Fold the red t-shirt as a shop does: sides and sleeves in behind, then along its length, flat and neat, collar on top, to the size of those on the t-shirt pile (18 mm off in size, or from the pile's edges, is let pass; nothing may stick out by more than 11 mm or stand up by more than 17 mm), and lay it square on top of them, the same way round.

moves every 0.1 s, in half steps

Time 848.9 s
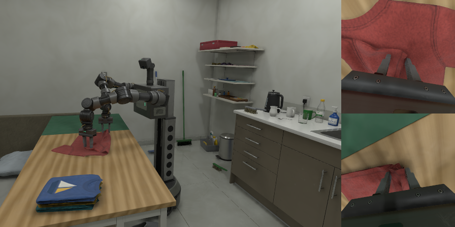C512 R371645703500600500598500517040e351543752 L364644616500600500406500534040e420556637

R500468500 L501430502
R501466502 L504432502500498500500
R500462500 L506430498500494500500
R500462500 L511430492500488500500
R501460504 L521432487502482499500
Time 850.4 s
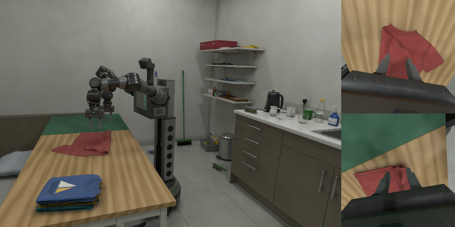C512 R371624713500600500598500517043e349526764 L380610607499600500402499483043e437533632

hold
hold
R496508488502500499500
R491518477500500497497
R486528471501500494500
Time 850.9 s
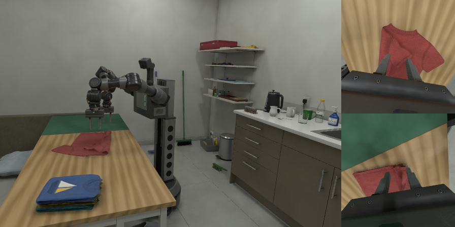C512 R371626711501600500598499518043e350528762 L380610608499600500401499483043e437533632

R485532469501500494500
R486540471501500494500
R488544474
R491548484499500498500
R497548492
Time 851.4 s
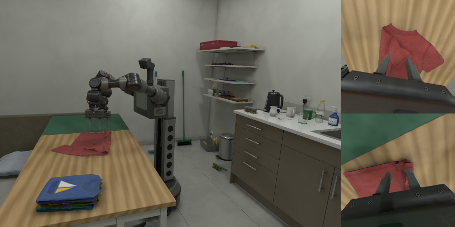C512 R367636704505600501598495518040e349537757 L380610607499600500401499483043e437533632

R499550498
R499548498
R500544500e499526488
R501536502500500500504
R503520500
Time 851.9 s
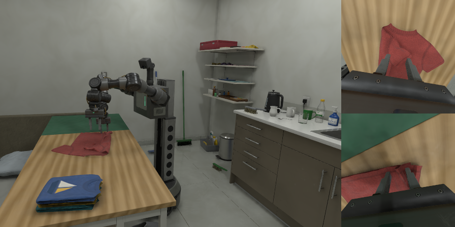C512 R367647704505600501598495518040e348545754 L380610607499600500401499483043e437533632

R506508501500500503512
R510504503
R510502503500500503508
R510504503
R511504502500500503508
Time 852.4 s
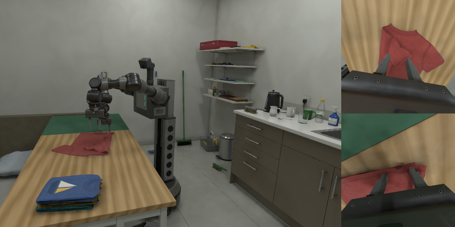C512 R369648704504600501598496517060e348545753 L380610608499600500401499483043e437533632

R512502503
R512502503500500503507
R510504503
R510504503
hold
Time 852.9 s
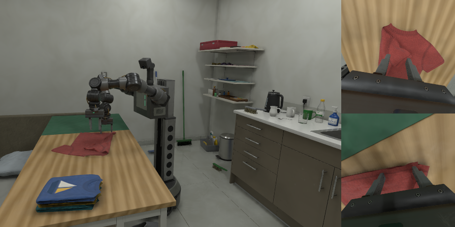C512 R371648704502600500598498517074e349545753 L380610607499600500401499483043e437533632

hold
hold
R503488500
R503472500500500500497
R503458500
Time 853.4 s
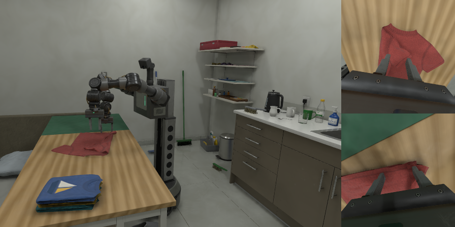C512 R372645704503600500598497517074e349544753 L380610607499600500401499483043e437533632

R505454504500500500495
R517454510501500502496
R532458514500500503495
R545464517500500503495e518464501
R553470521500500503495
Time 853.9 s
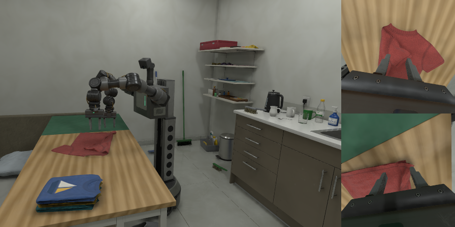C512 R379634707501600500599499517059e352535755 L380610607499600500401499483043e437533632

R553478521501500502495
R549486519500500500495
R528494512500500500495
R511498505500500500496
hold
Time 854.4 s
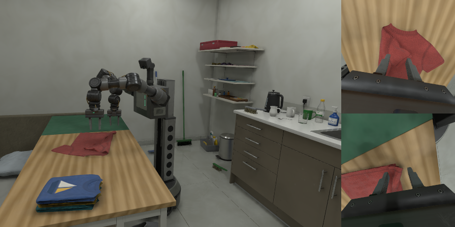C512 R387632710500600500599500517050e354532754 L380610607499600500401499483043e437533632

hold
R488494504 L506502525
R474486509500500500496 L510504552500504500500
R465480513 L513506572500506500500e535486487
R462480515 L513506579501506502497e532478494
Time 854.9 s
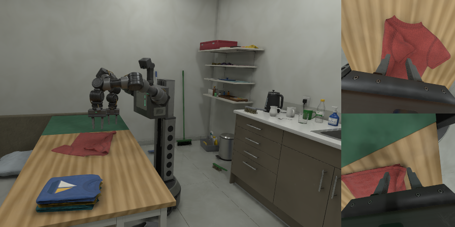C512 R382629712500600500599500517046e352530758 L382611618499600500401499485043e441532630

R456480515 L516510587500506503500e532480494
R451478514500500500495 L518514593501508504500
R446476514 L517518599502508506500
R442476512 L518522606500510507497
R439478512e488482534 L515524608500510507500
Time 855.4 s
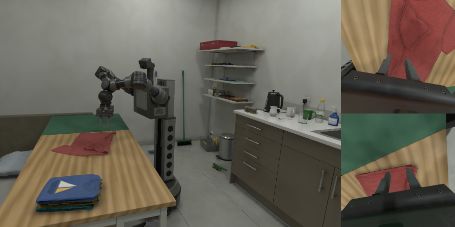C512 R368623715500600500598500517041e347527767 L386616642494600499400494493037e448530628

R437478512500500500497 L514526611500510510500
R434480508 L513528609501510512500
R433484507 L513532609502510513496e477508509
R432488502 L511534606502510513500
R431490501 L509536605501510514500
